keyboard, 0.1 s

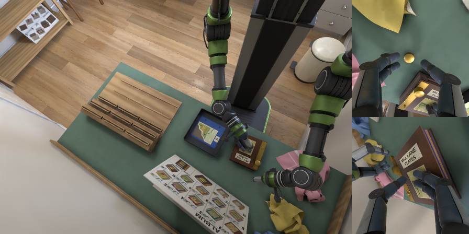R 227 952 185, 39 71 -58, -40 70 59, 13, tips 0 -16 146, 12 14 147, -12 14 147. L 294 975 40, 0 100 0, -100 0 7, 42, tips 0 30 145, 12 -29 147, -12 -29 147. Base. Camera 1011, -11 93 35, 99 12 0

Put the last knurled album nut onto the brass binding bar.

R> z19 L> f3 x1
